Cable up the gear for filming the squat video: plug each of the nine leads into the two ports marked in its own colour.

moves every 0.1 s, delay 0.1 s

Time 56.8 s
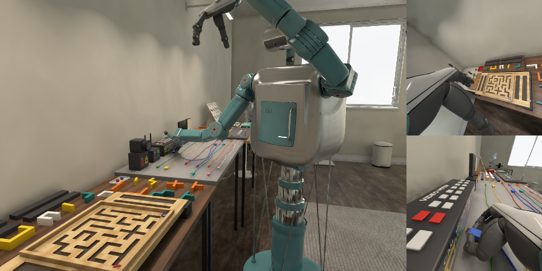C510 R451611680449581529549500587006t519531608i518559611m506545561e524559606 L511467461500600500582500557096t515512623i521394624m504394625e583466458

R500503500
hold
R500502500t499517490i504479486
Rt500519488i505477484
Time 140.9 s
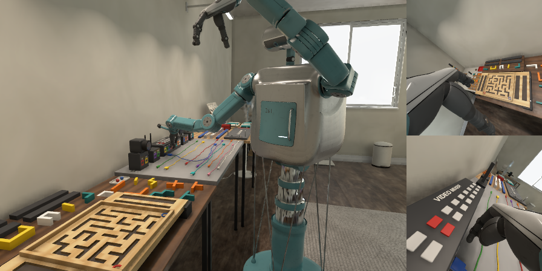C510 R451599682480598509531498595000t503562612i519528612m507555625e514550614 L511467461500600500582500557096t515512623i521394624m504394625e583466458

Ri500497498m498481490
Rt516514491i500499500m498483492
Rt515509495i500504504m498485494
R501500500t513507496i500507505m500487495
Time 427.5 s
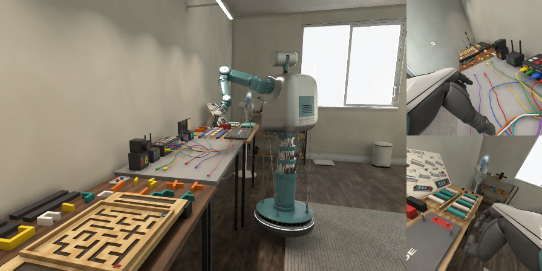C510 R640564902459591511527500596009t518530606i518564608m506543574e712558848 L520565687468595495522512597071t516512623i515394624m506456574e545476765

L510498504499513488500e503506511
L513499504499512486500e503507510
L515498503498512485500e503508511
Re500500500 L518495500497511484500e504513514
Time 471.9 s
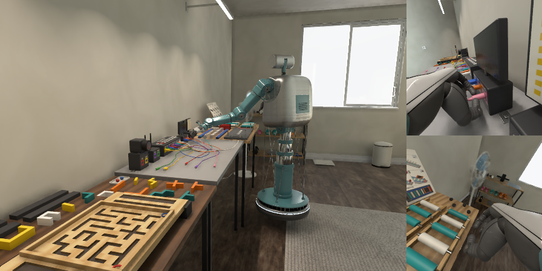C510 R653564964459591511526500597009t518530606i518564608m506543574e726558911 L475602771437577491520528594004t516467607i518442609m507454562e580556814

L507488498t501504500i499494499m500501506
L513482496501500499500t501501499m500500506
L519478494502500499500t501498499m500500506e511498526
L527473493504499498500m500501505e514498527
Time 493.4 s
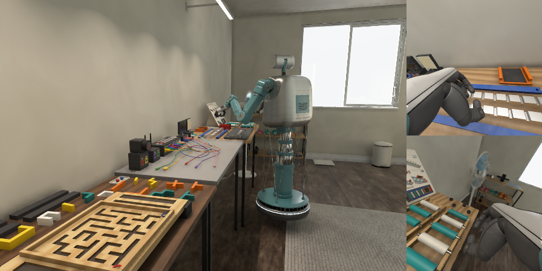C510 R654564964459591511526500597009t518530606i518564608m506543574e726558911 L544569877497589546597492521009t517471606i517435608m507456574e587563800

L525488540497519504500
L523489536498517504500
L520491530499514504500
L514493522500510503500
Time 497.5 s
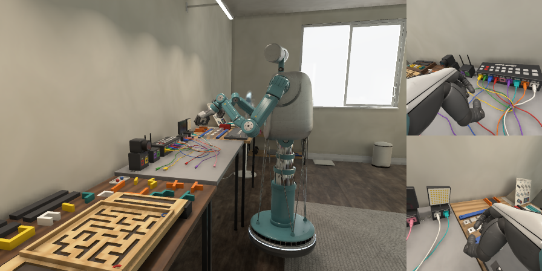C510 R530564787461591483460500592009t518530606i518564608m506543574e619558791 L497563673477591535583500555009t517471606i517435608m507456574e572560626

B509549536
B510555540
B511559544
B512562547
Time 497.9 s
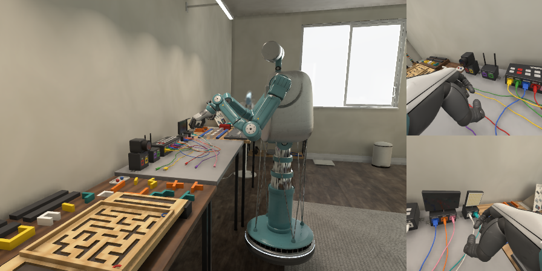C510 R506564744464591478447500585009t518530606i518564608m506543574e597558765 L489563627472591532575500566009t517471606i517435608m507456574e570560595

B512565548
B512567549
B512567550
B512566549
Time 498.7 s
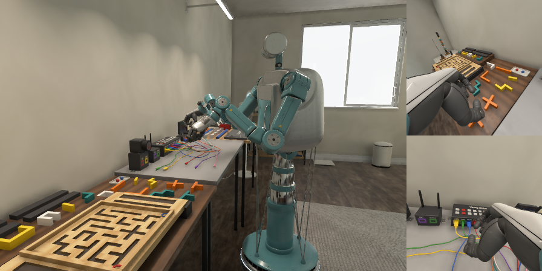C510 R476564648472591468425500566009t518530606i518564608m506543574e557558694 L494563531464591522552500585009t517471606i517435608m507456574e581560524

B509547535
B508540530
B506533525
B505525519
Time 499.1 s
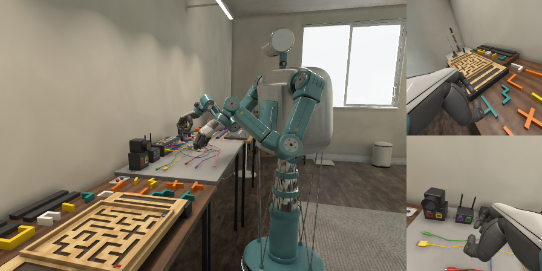C510 R473564620475591466420500560009t518530606i518564608m506543574e549558668 L501563505462591520545500589009t517471606i517435608m507456574e589560501

B504517513
B502509506
hold
hold
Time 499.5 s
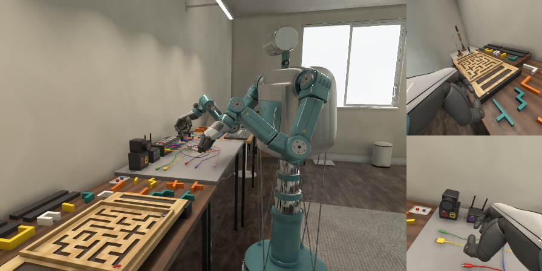C510 R473564612476591466418500558009t518530606i518564608m506543574e547558662 L503563498462591518543500590009t517471606i517435608m507456574e592560496

hold
hold
hold
hold
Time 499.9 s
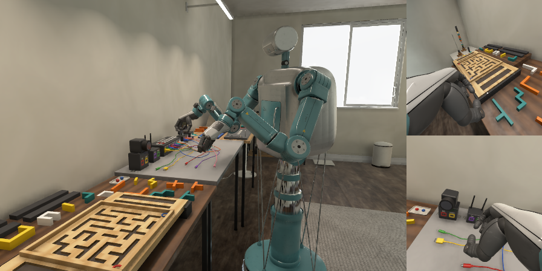C510 R473564612476591465418500558009t518530606i518564608m506543574e547558662 L503563498462591518543500590009t517471606i517435608m507456574e592560496

hold
R504503501499499500500t500497500i500503499
R509507503499497501500
R517514505498494502500i500502500
R524520508497492502500
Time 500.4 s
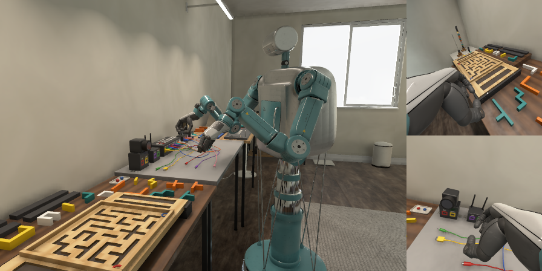C510 R475566613476590464417500555013t518527606i518567607m506544574e552560666 L503563498462591518543500590009t517471606i517435608m507456574e592560496

R531526510496489502500
R537529511495487502500
R539531511494487502500e551496543
R539531511494487502500e549489542
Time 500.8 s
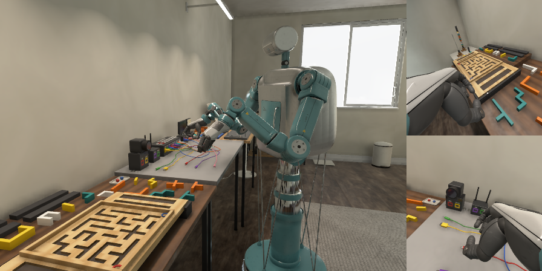C510 R489577617480587454409500541013t518527606i518567608m506544574e571561682 L503563498462591518543500590009t517471606i517435608m507456574e592560496

R538531511494487502500e546484539
R538531511494487502500
R536529511495488501500
R534527510495489501500
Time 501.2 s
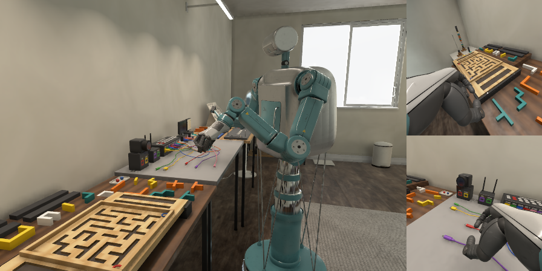C510 R506590621487582444403500523013t518527606i518567608m506544574e589554696 L503563498462591518543500590009t517471606i517435608m507456574e592560496

R528523508495490501500
R523519506496492500500
R516513504497495500500
R510508503499497500500
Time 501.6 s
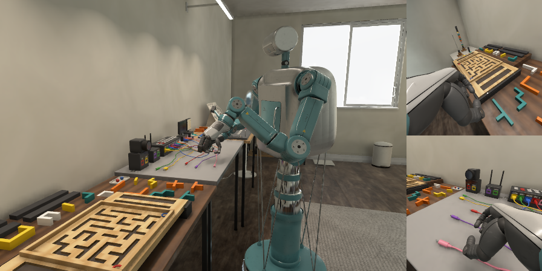C510 R518599624494578438400500510013t518527606i518567608m506544574e596547702 L503563498462591518543500590009t517471606i517435608m507456574e592560496

R504504502500498500500
hold
hold
hold
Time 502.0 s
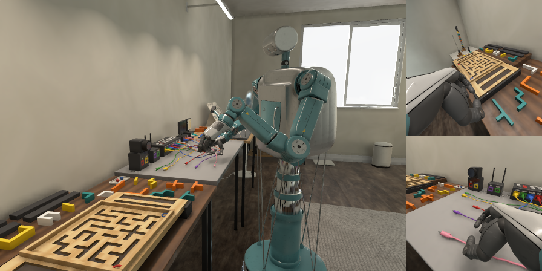C510 R519601625495578437400500508013t518527606i518567608m506544574e596546703 L503563498462591518543500590009t517471606i517435608m507456574e592560496

hold
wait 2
R500501496
R500504491
R499508484500501500500
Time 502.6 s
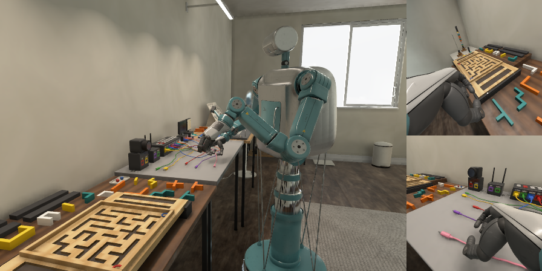C510 R519601624495578437400500508013t518527606i518567608m506544574e596548701 L503563498462591518543500590009t517471606i517435608m507456574e592560496

R499510479500502500500
R499511474499502500500
R499512473
R499512475500501500500
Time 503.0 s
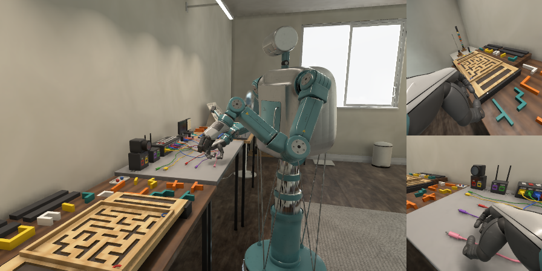C510 R519605614494577437400500510013t518527606i518567608m506544574e598558691 L503563498462591518543500590009t517471606i517435608m507456574e592560496

R499512479e501515478
R500511485500501500500e500510484
R500509491
R500507496
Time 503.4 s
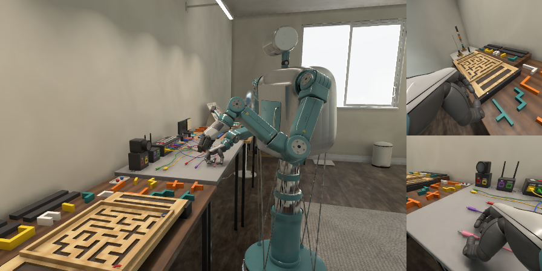C510 R519610606493577437401500511013t518527606i518567608m506544574e598562684 L503563498462591518543500590009t517471606i517435608m507456574e592560496

R499504498
hold
hold
hold
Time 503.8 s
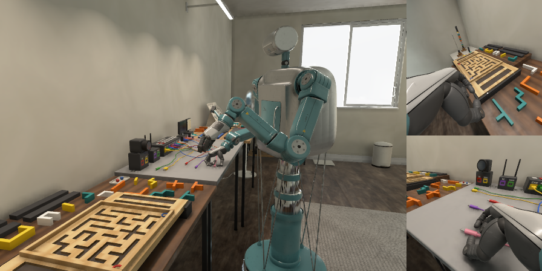C510 R518612605493577437401500511013t518527606i518567608m506544574e598563683 L503563498462591518543500590009t517471606i517435608m507456574e592560496

Rt500505500i500495500
hold
Ri500495500
Ri501495500
Rt500501500i501495500
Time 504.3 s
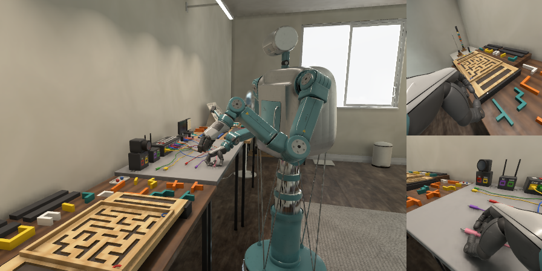C510 R518612605493577437401500511006t518531606i518562608m506544574e598563683 L503563498462591518543500590009t517471606i517435608m507456574e592560496

Rt500502500i501495500
Rt499498500i500495500
Ri500495500
Rt500504498i500497498m500500499
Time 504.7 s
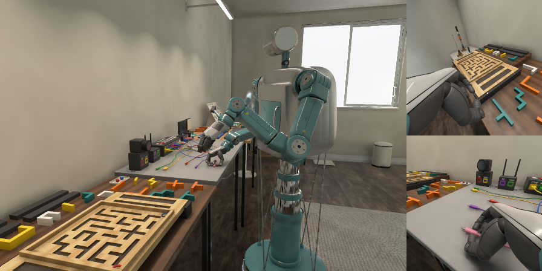C510 R518612605493577437401500511004t518531606i519556608m506544574e598563683 L503563498462591518543500590009t517471606i517435608m507456574e592560496

Rt501514494i502491493m500500497
Rt503521489i504485488
Rt503522488i504482487m500500497
Rt502518491i503484490m500500497
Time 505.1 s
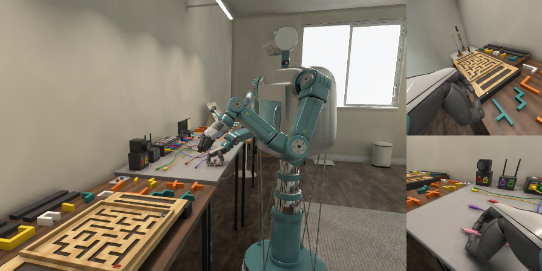C510 R518612606493577437401500511000t518534606i519555607m506544572e598563683 L503563498462591518543500590009t517471606i517435608m507456574e592560496

R500499500t502513493i503487492m500500497
R500495500t501510495i502490494m500500497
R500491500m500500497
R500487500t501509495m500500497
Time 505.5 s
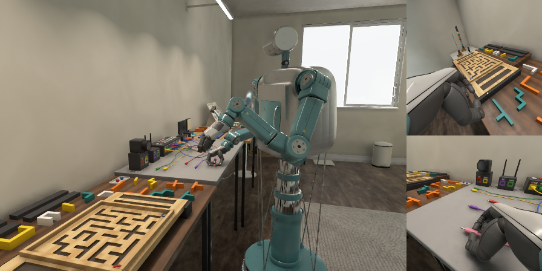C510 R518610606493577437401500511000t518535606i520556608m506544568e598563684 L503563498462591518543500590009t517471606i517435608m507456574e592560496

R500484500m500500497
R500485500m500500497
R500489500
R500493500
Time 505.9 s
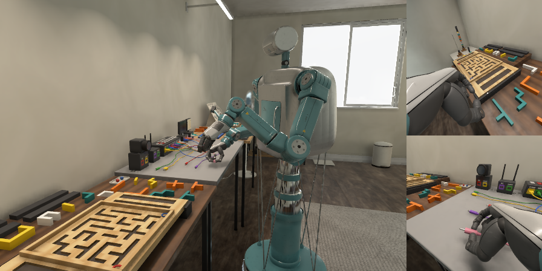C510 R518604606493577437401500511000t517534606i521556608m506544564e597562685 L503563498462591518543500590009t517471606i517435608m507456574e592560496

Rm500501499
Rt502511494
Rt502513493i500488492
Rt503515491i501486490
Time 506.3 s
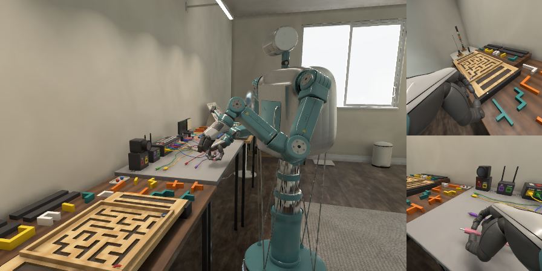C510 R518603606493577437401500511001t517535606i521556608m506545563e597562685 L503563498462591518543500590009t517471606i517435608m507456574e592560496

Rt503518489i502483488 B503498505
Rt504520488i504482487 B511493516
Ri504481486 B519488527
Rt503520488 B519488527
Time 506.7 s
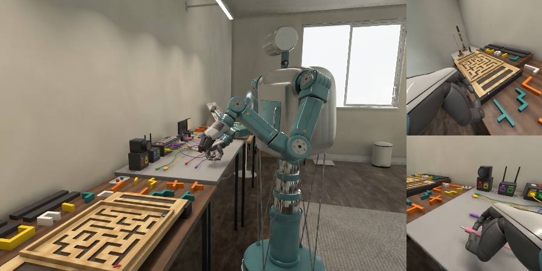C510 R515603603495577437400500508000t518535606i519556608m506545563e588562686 L503563495461590517540500592009t517471606i517435608m507456574e591560496

Rt502518489i504482487m500500499 B511494515
Rt502514492i503485490m500501498
Rt501510495i502489493m500501498
Rt501508495i502491494
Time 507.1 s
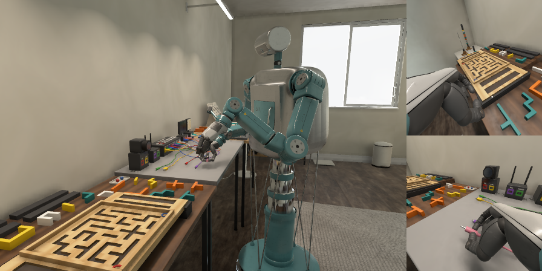C510 R510603600498577437400500504000t518535606i519556608m506546561e582562686 L502563492460590516536500593009t517471606i517435608m507456574e590560496

Rm500500501
hold
hold
hold
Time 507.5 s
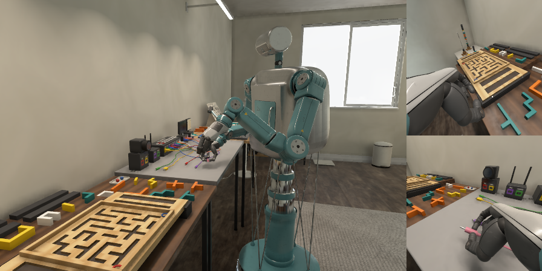C510 R510603601498577437400500504001t518535606i520556608m506546562e583562686 L502563492461591516537500593009t517471606i517435608m507456574e590560496

hold
hold
hold
hold
R499497503499502500500
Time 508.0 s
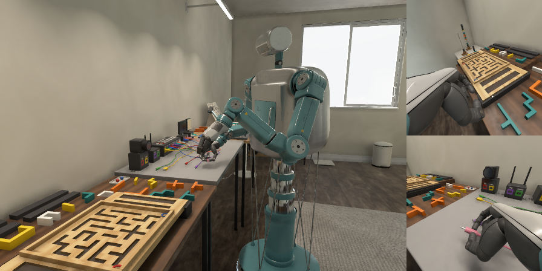C510 R509603601498577437400500504001t518535606i520556608m506546562e583562686 L502563492461591516537500593009t517471606i517435608m507456574e590560496

R498494506498504500500
R496489510496508500500
R494484514495512501500
R492481518494515501500
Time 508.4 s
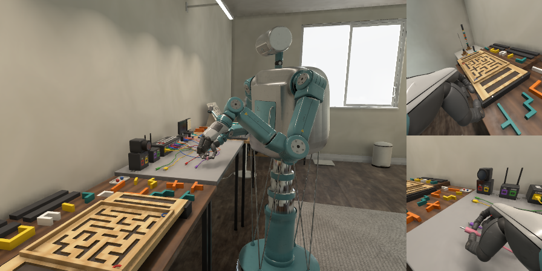C510 R507597605488573433402500518001t518535606i520556608m506546562e588561685 L502563492461591516537500593009t517471606i517435608m507456574e590560496

R491479521494517501500
R491481523494518502500
R491483523495518502500t502511494i501488492
R491486522496519502500t502510495i501489493
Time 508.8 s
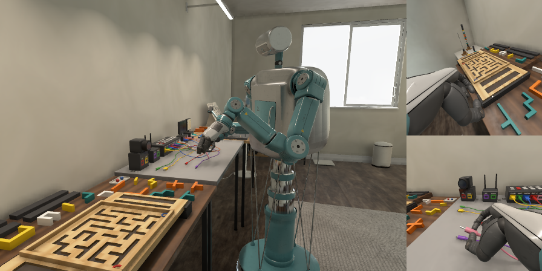C510 R502589615469567433410501543001t518535606i520556608m506546562e599562679 L502563492461591516537500593009t517471606i517435608m507456574e590560496

R490488522497519502500
R491490522497519502500t502511495i502488493e515505476
R491490523497519502500i502489493e508503484
R490490523498519502500t501509496i502491494e502503489
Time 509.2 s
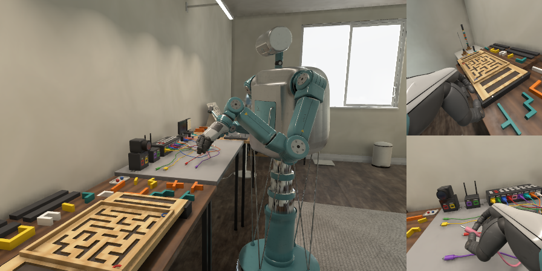C510 R498585624452564440423501563001t519535606i519555608m506546562e606564670 L502563492461591516537500593009t517471606i517435608m507456574e590560496

R490490522498519502500e497504492
R490492522499519501500e493506491
R490495523500519499500e490507490
R489498524501519498500e484507494
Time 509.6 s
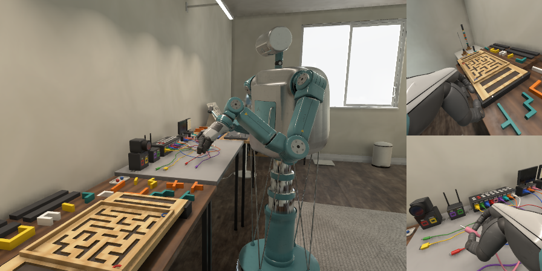C510 R494582634436562455443502582001t518535606i519555608m506546562e603566666 L502563492461591516537500593009t517471606i517435608m507456574e590560496

R489501524502519497500e478507500
R489502525502519496500e473507504
R489502525502519495500e473507500
R489502525502518495500e471506499
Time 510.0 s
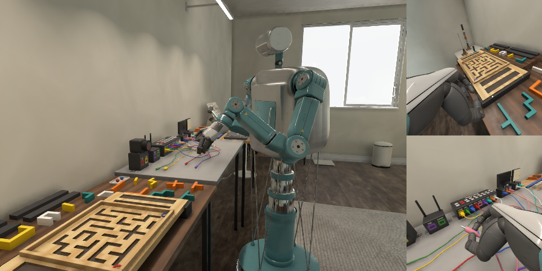C510 R489582646430567475468502595001t518535606i519555608m506546562e593569667 L502563492461591516537500593009t517471606i517435608m507456574e590560496

R489502525501518495500e471506495
R489503525501519494500e473506488
R489502525501519494500e474506483
R489502525500518494500t501510495i502490494e473505483
